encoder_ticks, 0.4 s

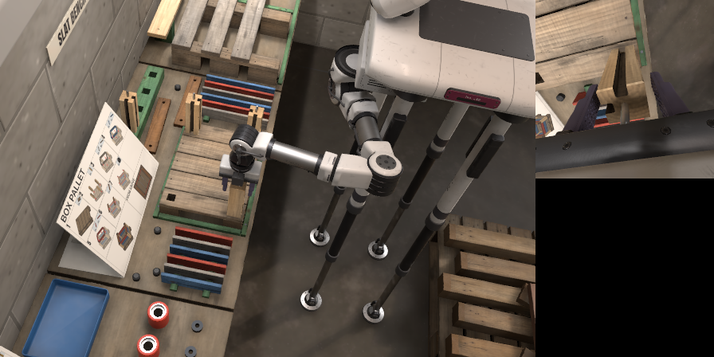R joints -112 99 87 122 82 88 80, 498 319 187, 0 1 -100, -100 0 0, 64. Torso joints 685. Base. Camera 413 1268 1583, 0 -59 -81, -98 -17 12
771,3170,3043,3434,2979,3047,2962,64,685,0,0,2048

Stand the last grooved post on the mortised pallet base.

769,3192,3004,3425,2941,3069,2967,64,685,0,0,2048
